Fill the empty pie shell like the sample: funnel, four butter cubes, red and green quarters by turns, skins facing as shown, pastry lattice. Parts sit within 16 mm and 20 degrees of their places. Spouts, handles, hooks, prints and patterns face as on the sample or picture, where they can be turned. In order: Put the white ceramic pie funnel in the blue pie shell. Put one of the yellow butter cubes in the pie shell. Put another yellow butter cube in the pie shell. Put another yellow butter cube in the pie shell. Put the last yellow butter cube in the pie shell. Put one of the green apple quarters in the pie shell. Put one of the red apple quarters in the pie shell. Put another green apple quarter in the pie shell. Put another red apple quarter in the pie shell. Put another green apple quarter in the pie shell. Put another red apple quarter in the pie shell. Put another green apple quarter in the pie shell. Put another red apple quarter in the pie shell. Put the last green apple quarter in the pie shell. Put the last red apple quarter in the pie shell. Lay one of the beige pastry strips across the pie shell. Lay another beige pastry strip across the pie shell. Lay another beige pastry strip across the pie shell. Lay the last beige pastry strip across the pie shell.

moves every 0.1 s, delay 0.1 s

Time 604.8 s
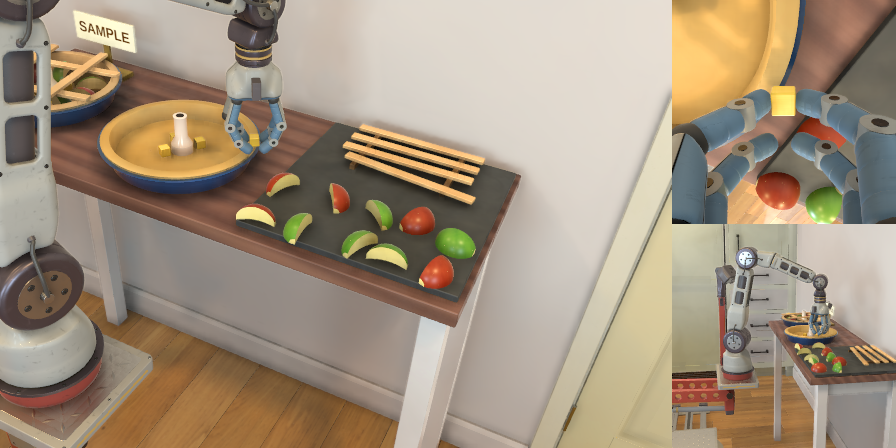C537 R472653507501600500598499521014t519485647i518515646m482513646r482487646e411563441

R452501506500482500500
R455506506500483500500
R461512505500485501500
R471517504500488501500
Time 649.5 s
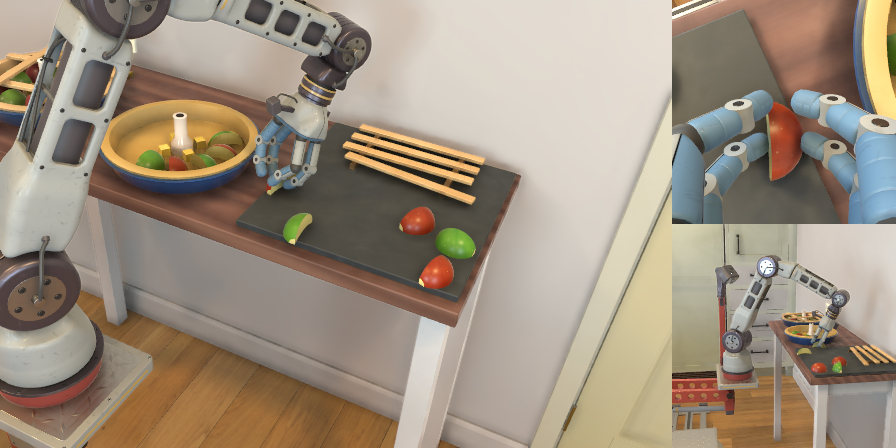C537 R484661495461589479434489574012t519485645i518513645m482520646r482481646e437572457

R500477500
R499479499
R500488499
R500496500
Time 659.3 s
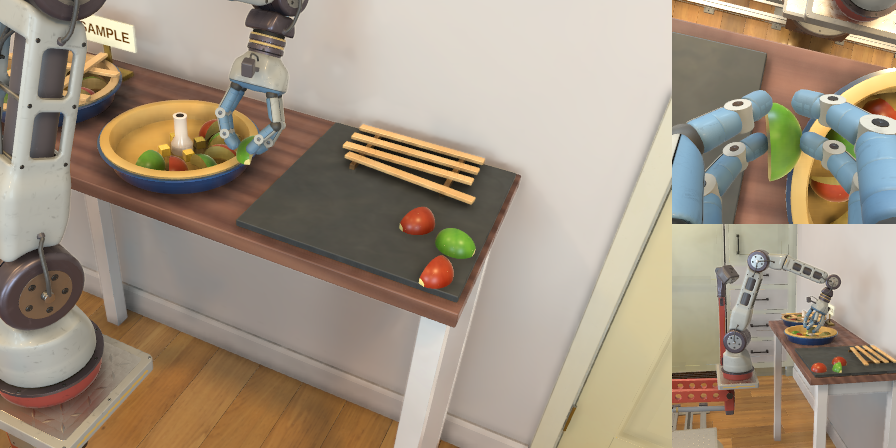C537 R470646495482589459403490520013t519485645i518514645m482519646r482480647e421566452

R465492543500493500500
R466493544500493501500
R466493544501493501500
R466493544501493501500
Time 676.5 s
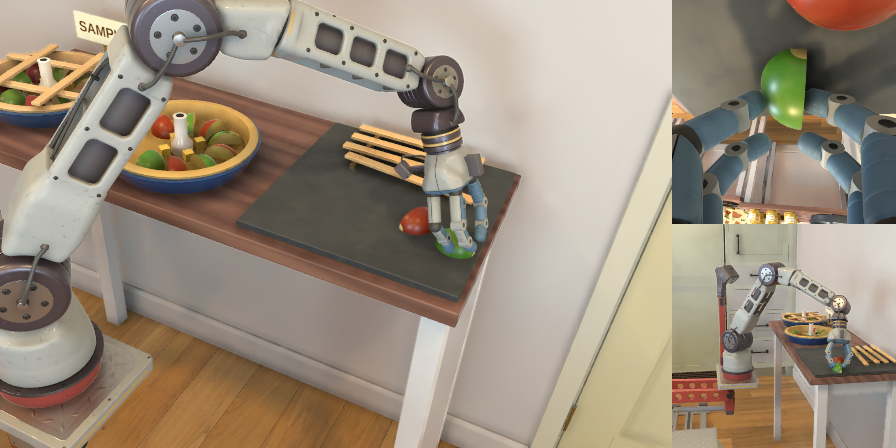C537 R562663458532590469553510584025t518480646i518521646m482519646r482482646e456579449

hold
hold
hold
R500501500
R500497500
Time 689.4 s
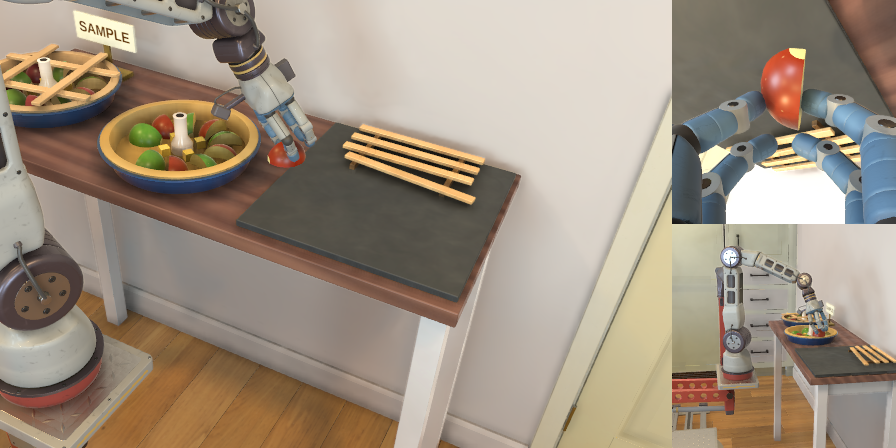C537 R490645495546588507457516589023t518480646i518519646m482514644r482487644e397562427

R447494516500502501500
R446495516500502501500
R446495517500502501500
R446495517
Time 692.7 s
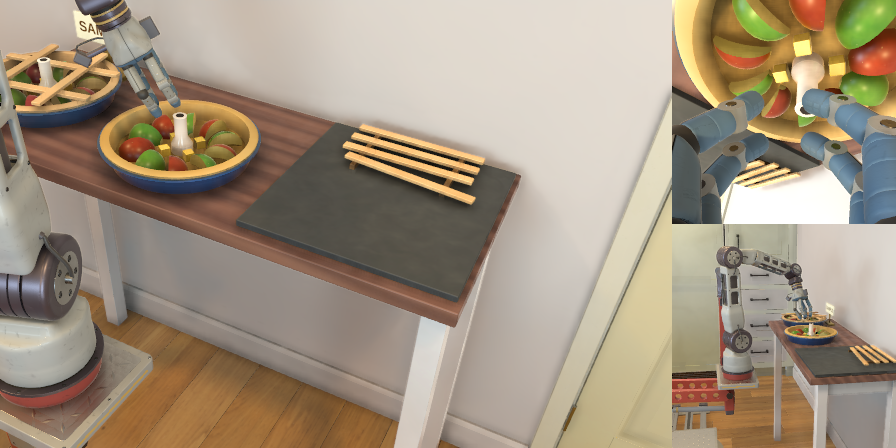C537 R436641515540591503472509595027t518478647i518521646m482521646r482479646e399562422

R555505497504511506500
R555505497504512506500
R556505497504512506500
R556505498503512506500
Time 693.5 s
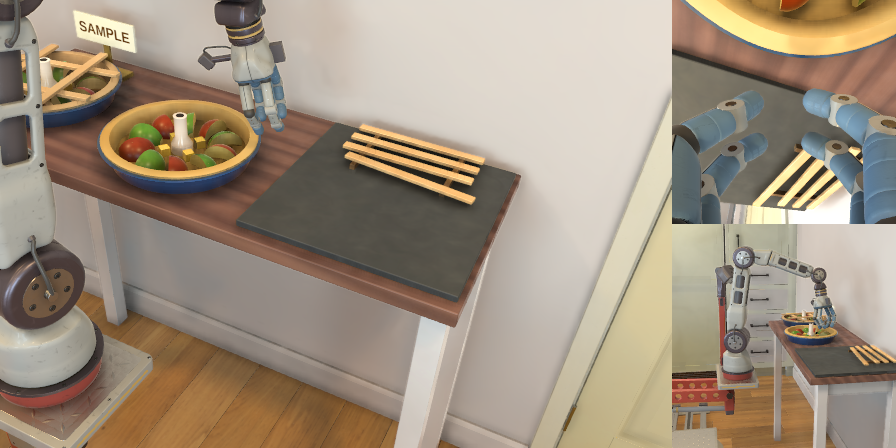C537 R483645512523597502506496600028t518478647i518522646m482522646r482479647e407562439

R556505497502512506500
R555506497501512506500
R555506497501512505500
R555505497501512505500
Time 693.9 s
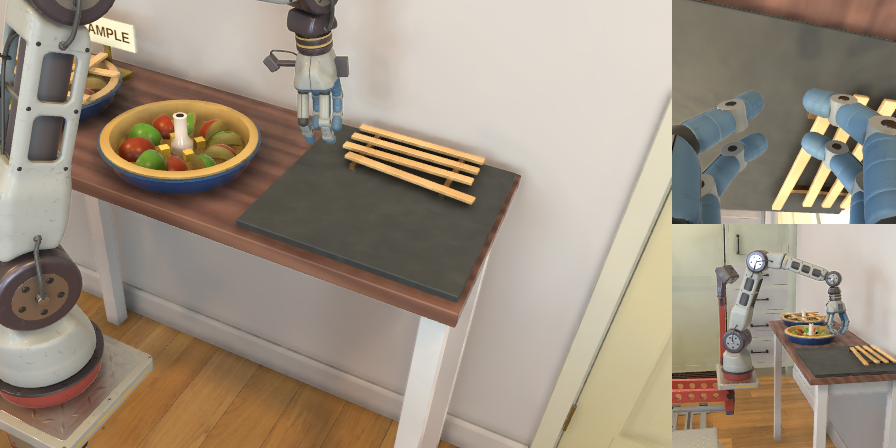C537 R507647510513599501524495597028t518478647i518522646m482522646r482479647e424566450

R555505497501512506500
R555507498501512506500
R553509498500512505500
R549511498500511505500
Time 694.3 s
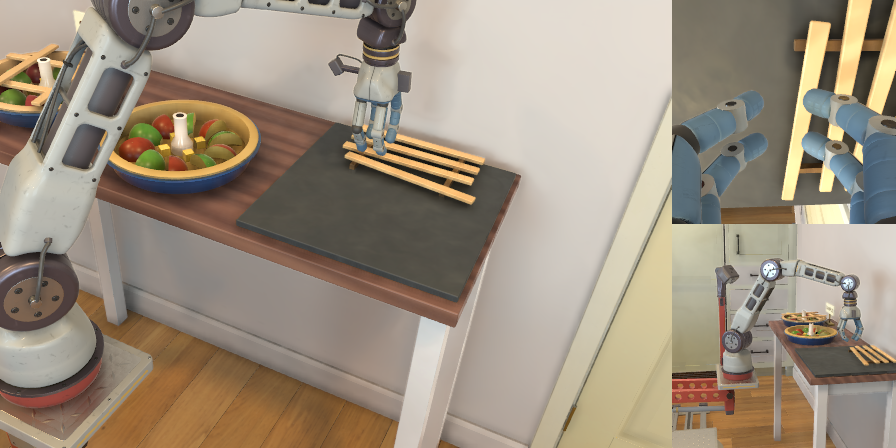C537 R530649508505600501542497591028t518478647i518522646m482522646r482479647e444575458

R536512498500508504500
R521511499500505502500
R509506500
hold
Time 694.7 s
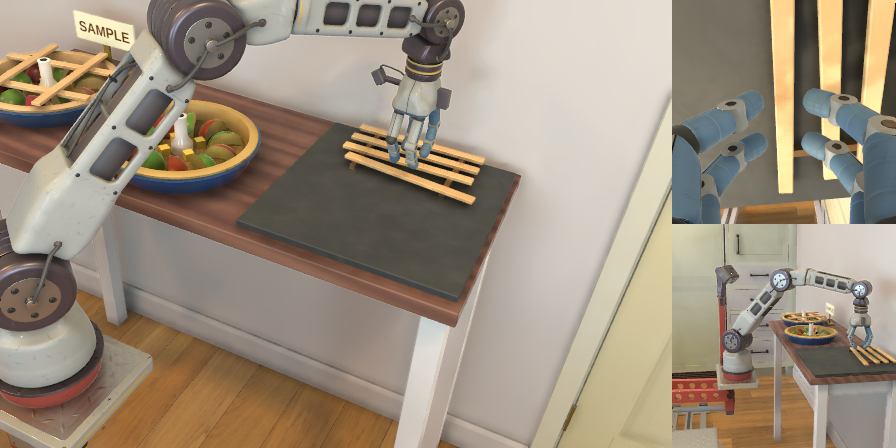C537 R544654507499600501551499586028t518478647i518522646m482522646r482479647e460586462

hold
hold
R499507500
R500515500
R500518500
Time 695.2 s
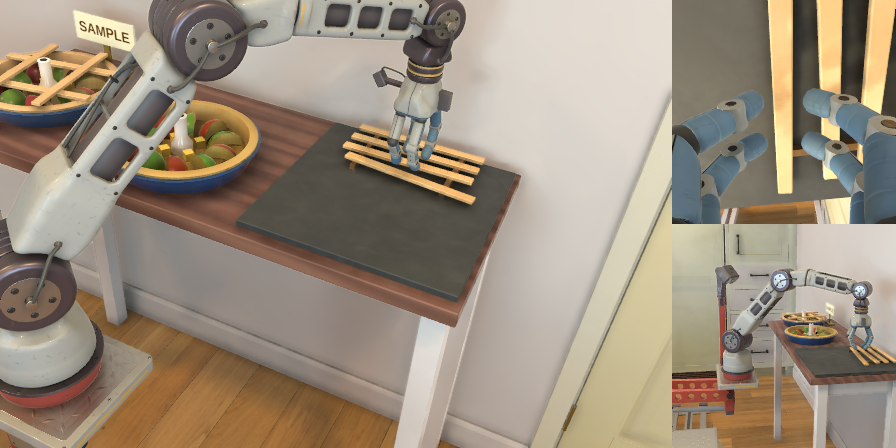C537 R544655507500600501551499586028t518478647i518522646m482522646r482479647e461587462

R500518500t500503500i500499500m500499500r500502500
R500515500t500506500i500495500m500495500r500505500
R500511500t500509500i500492500m500492500r500508500
R500507500t501506500i500489500m500490500
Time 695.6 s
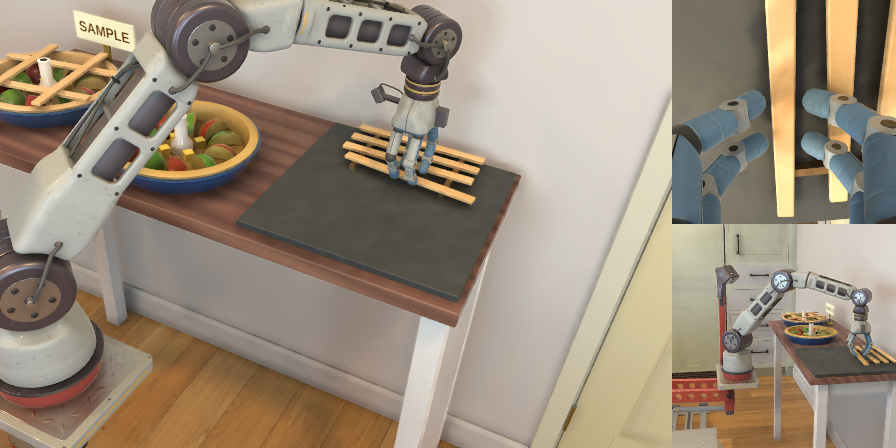C537 R544663507500600501551499586024t518481647i518521646m482521646r482480647e461587462

R500505500t501506500i500495500m500495500r500505500
Rt500503499i500498499m500498499r500502499
Rt500505498i500496498m500496498r500505498
Ri500495498
hold
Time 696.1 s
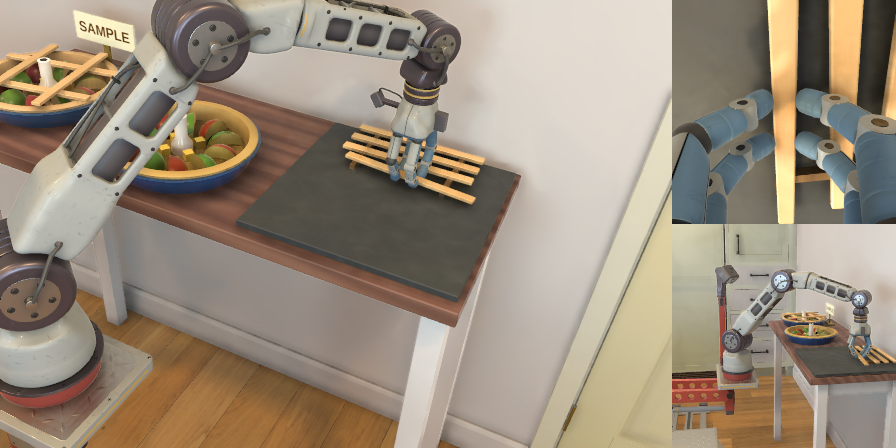C537 R544664507500600501551499586014t518486647i518516647m482516646r482485646e461587462

hold
R500501500
R500498500
R500493500
R500485500
R500479500
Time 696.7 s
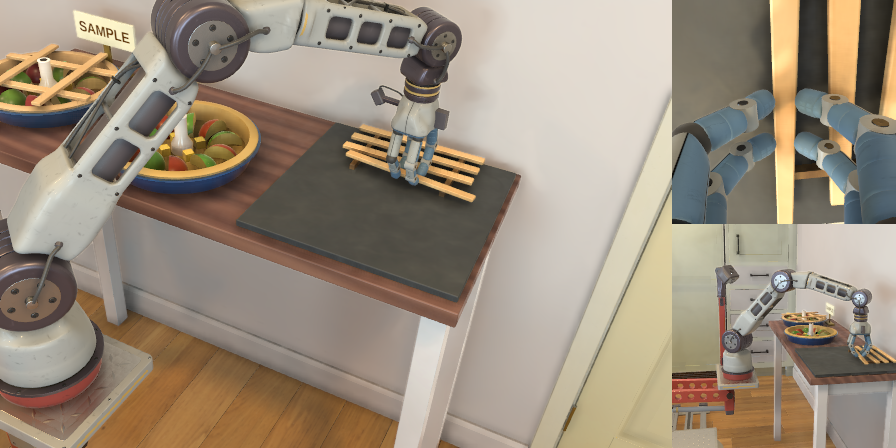C537 R544662507500600501551499586013t518486647i518516647m482515646r482485646e461587462

R500477500
R500478500
R500486500
hold
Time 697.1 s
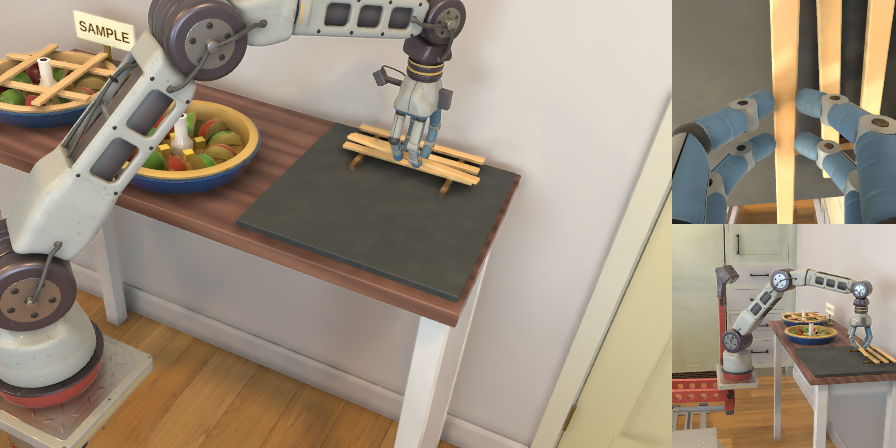C537 R544653507500600501551499586013t518486647i518516647m482516646r482485646e461587462

hold
hold
R492499500
R481498499500499500500
R468496499500497500500
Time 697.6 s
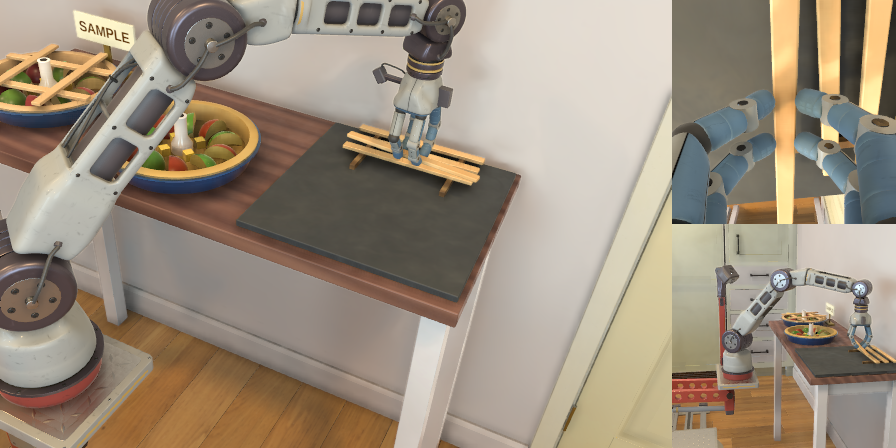C537 R543653507500600501551499586014t518486647i518516647m482516646r482485646e460586462

R457496499499496500500
R450494499499496500500
R448494499500496500500
R447494499500496500500
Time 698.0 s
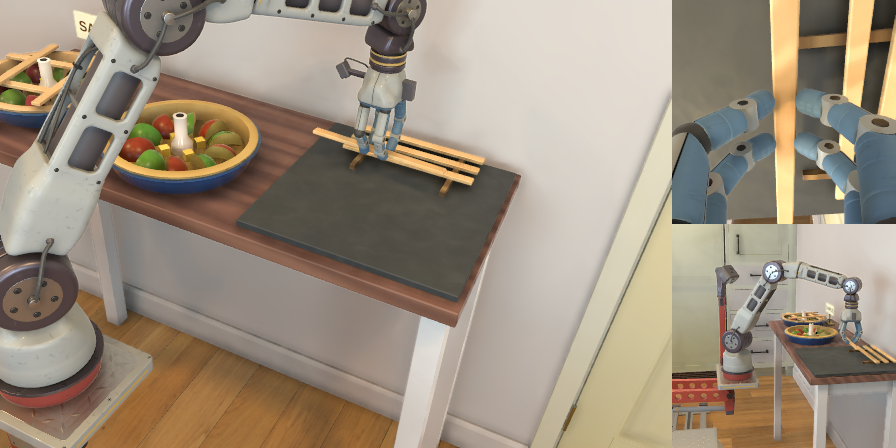C537 R526651507500600500547500588014t518486647i518516647m482516646r482485646e446576458

R447494499500495500500
R447494499500495500500
R447494499500496501500
R447494499500496501500
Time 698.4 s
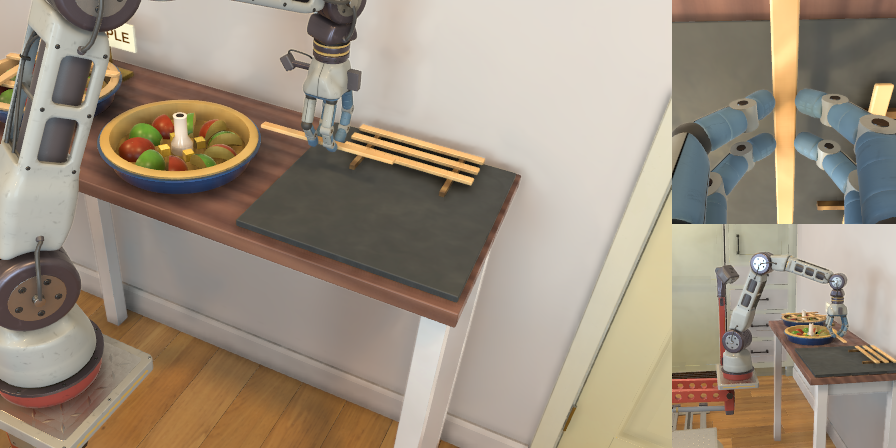C537 R503649507501600500541499591014t518486647i518516647m482516646r482485646e428568451

R447495499500496500500i501494498m501495499r501503499
R447494499500496500500
R448494499500495501500
R448494499500495501500
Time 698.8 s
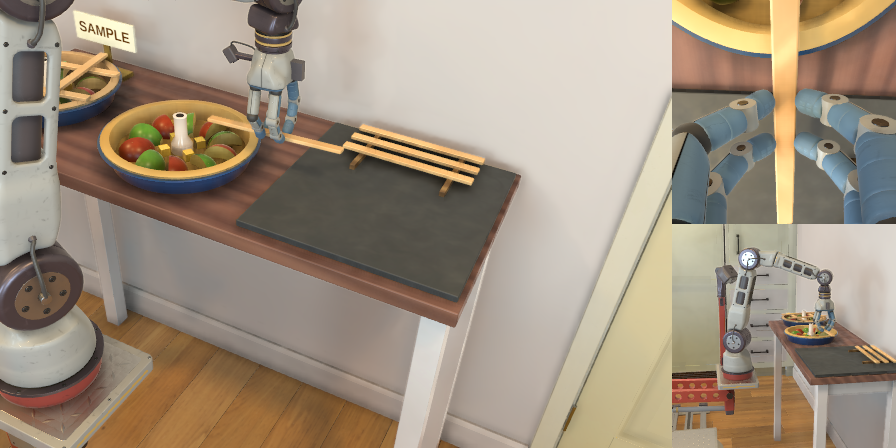C537 R480646507501600500535499594013t518486647i518516647m482515647r482485646e413563442

R448495499500496500500
R447495499500496500500
R447496499499496501500
R449499499499496501500
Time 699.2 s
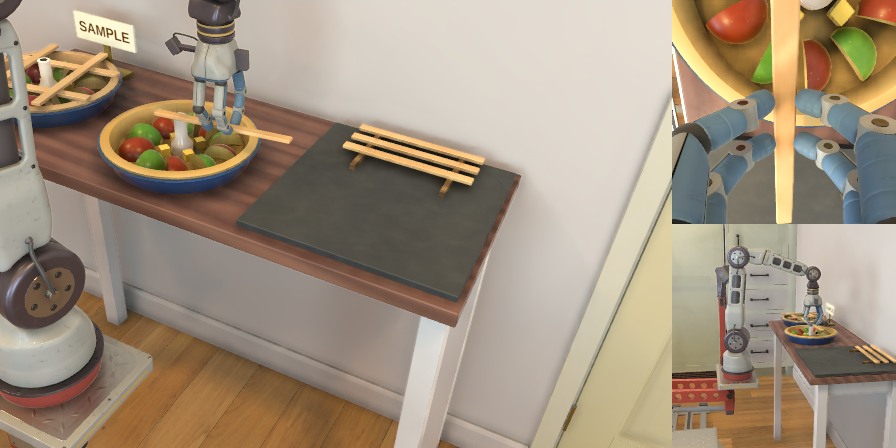C537 R457644507502600500529499596013t518486647i518516647m482515647r482485646e402562432

R453504499500496500500
R465512499500497500500
R478520499500498501500i501494498m501496498r501503499
R490525500
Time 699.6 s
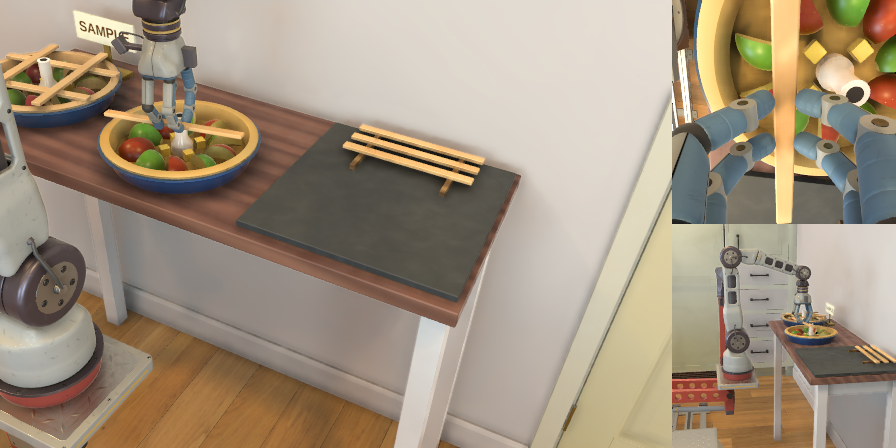C537 R438646507503600500523500597013t518486647i518516647m482515647r482485646e397562424

R497525500t500502499i501496498m501497498r501503499
R500521501t500501500i500499500m500499500r500501500
R500514500t500499500i500501500m500500501r500499500
R500507500m500501500
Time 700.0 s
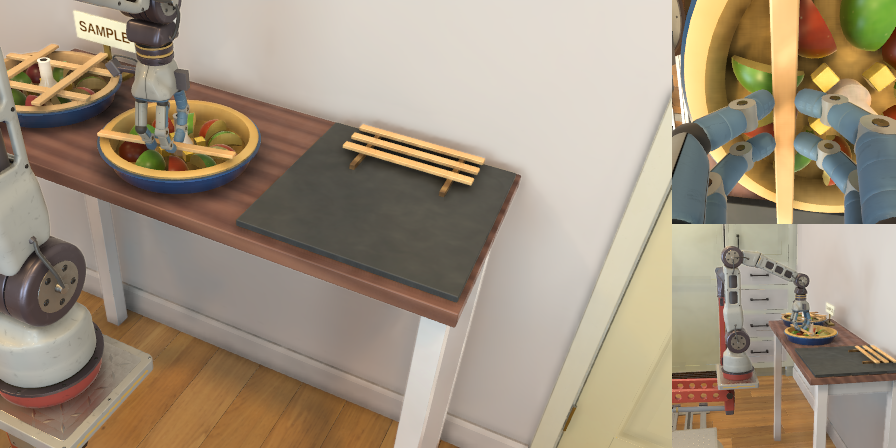C537 R435656507502600500523500597014t518486647i518516646m482515646r482485646e398562426

R501503500t500499500i500501500m500501500r500499500
Rt500499500i500501500r500499500
R500501500t500497500i500503500m500503500r500497500
Rt500496500i500504500m500504500r500496500
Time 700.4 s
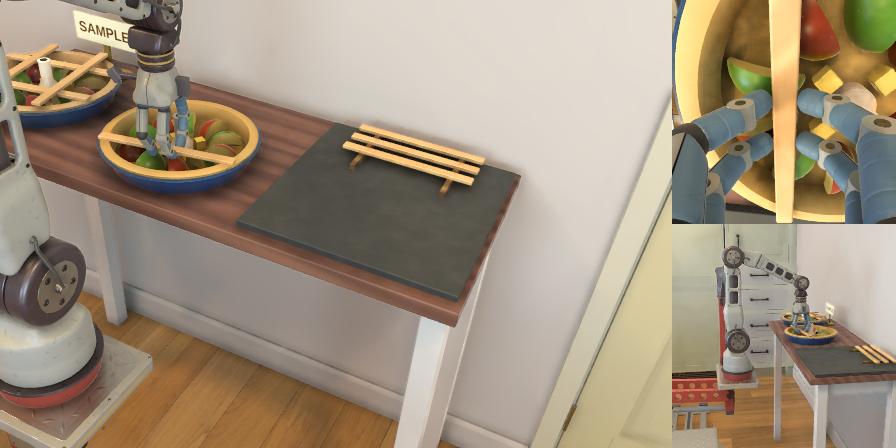C537 R435658507501600500523500597017t518484647i518518647m482517647r482483647e399562427

Ri500503500m500503500
Rt500499500i500501500r500496500
Ri500499500
hold
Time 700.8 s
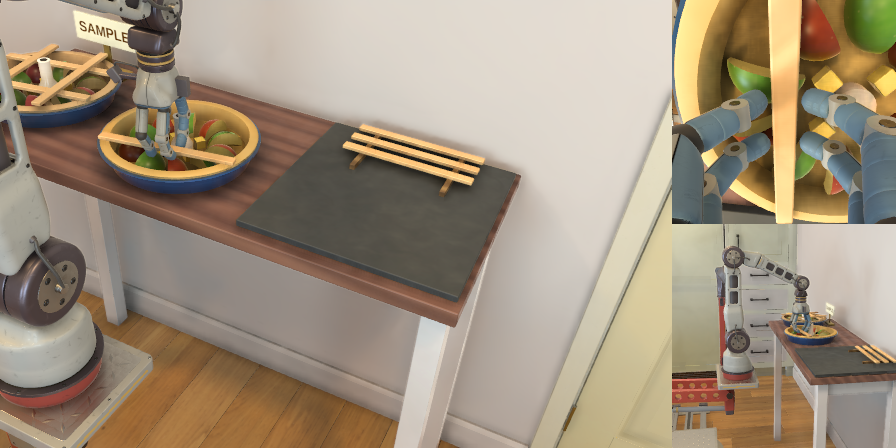C537 R435658507501600500523500597024t518481647i518521647m482520647r482480646e399562427

Rr500499500
R500499500r500501500
R500493500
R500486500t500499500
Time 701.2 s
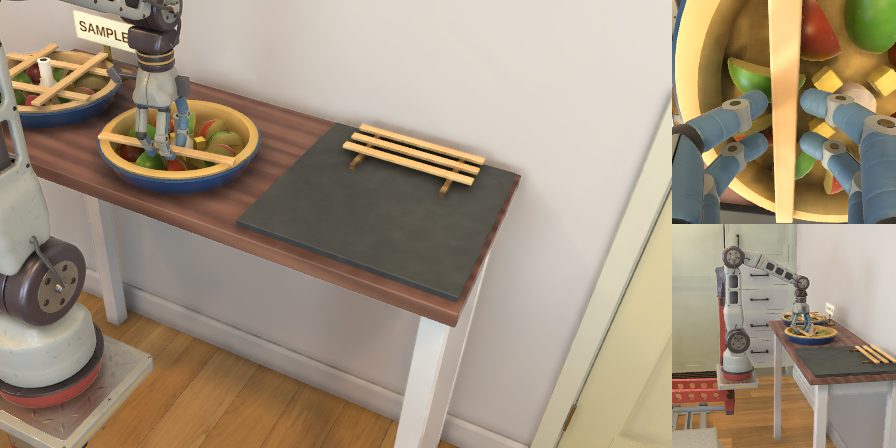C537 R435658507501600500523500597023t518481647i518520647m482520647r482479646e399562427

R504480501t500497500i500502500m500502500r500498501
R509477502r500499501
R521480505500501500500r500499500
R535485507500502500500
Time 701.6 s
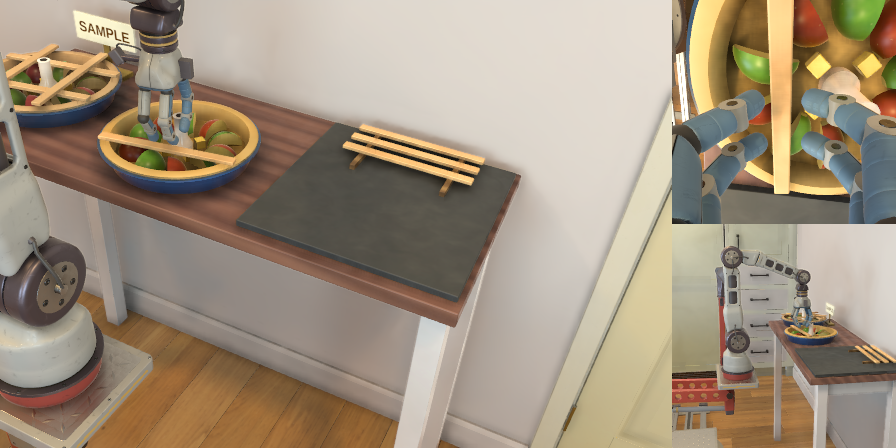C537 R438649508501600500523500597027t518479647i518521647m482522647r482478647e398562425

R545492510500503500500
R550497511500503500500
R551502511500502500500
R551503511500502500500
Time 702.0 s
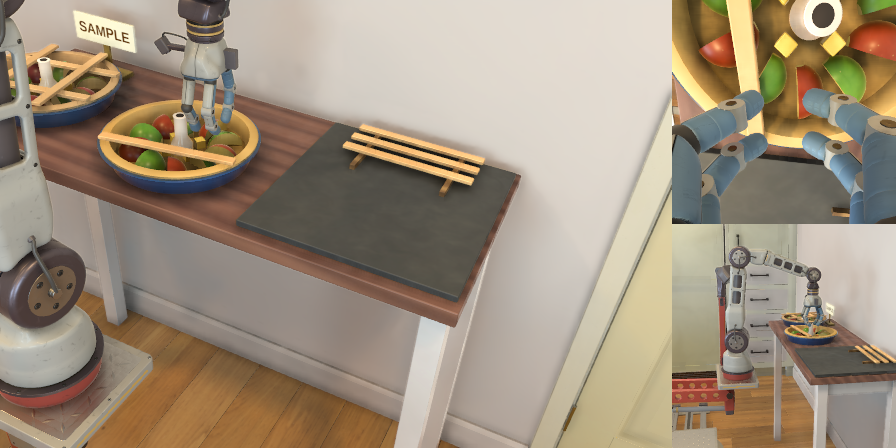C537 R458646511500600500527500596027t518478647i518522647m482522647r482478646e403562435

R551503511500503499500
R551503511500503499500
R551502511500503500500
R551503511500503500500
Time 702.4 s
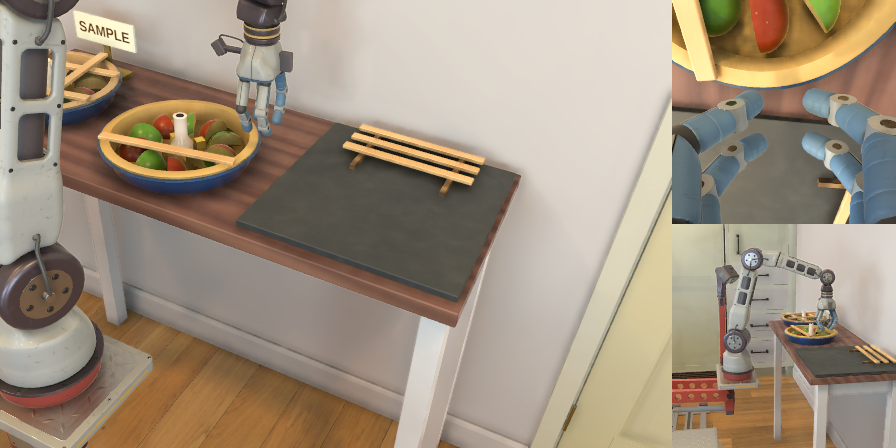C537 R480647516500600500530500595027t518478647i518522647m482522647r482478646e415564447

R551503511
R551502511501502499500
R551503511501503499500
R551503511500503500500
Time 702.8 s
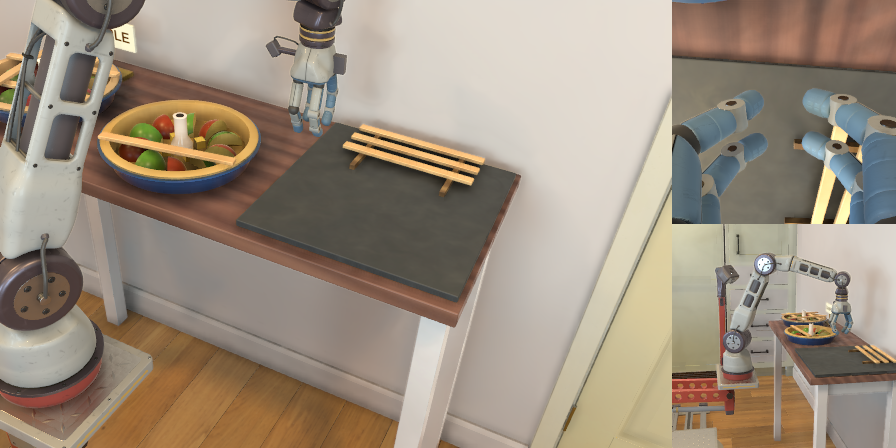C537 R502648520500600501534499594027t518478647i518522647m482522647r482478646e430570457

R551503512500503500500
R551503512500503499500
R551503511500502499500
R551503511500502500500
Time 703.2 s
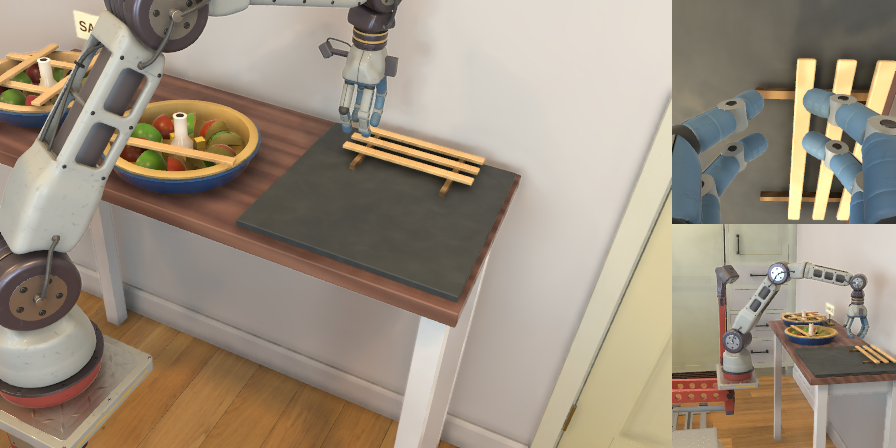C537 R524649524500600500538500593027t518478647i518522647m482522647r482478646e447580466

R549505510500503500500
R546508510
R535509507501502499500
R522510505
